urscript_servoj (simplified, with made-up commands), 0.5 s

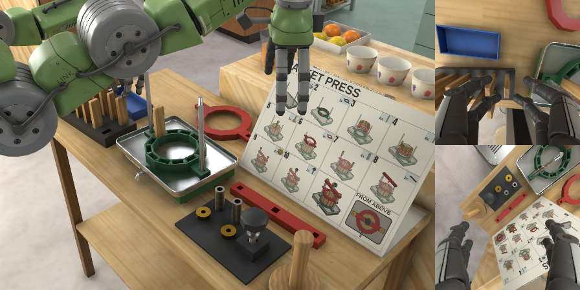R joints 15 21 83 13 112 158 46, 570 -330 344, 0 0 -100, 64 77 0, 126, tips 18 -74 147, 18 74 147, -18 74 147, -18 -74 147. L joints 0 -6 78 25 41 -120 136, 543 196 138, -1 0 -100, 9 -100 0, 53, tips 18 34 147, 18 -34 147, -18 -18 147, -18 18 147. Torso joints 749. Base. Camera -6 -782 728, 55 60 -58, 74 -67 1
right: servoj([0.2674, 0.3651, 1.4480, 0.2198, 1.9541, 2.7504, 0.8060])
right: rq_move(0)
right: set_thumb([0.018, -0.074, 0.147])
right: set_index([0.018, 0.074, 0.147])
right: set_middle([-0.018, 0.074, 0.147])
right: set_ring([-0.018, -0.074, 0.147])
left: servoj([-0.0006, -0.0997, 1.3587, 0.4306, 0.7124, -2.0886, 2.3720])
left: rq_move(149)
left: set_thumb([0.018, 0.034, 0.147])
left: set_index([0.018, -0.034, 0.147])
left: set_middle([-0.018, -0.018, 0.147])
left: set_ring([-0.018, 0.018, 0.147])
set_torso([0.749])
set_base([0.000, 0.000, 0.0000])

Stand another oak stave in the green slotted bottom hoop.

left: servoj([-0.0018, -0.0967, 1.3196, 0.4368, 0.6874, -2.0438, 2.3480])
left: rq_move(148)
left: set_index([0.018, -0.035, 0.147])
set_base([0.000, 0.000, 0.0001])
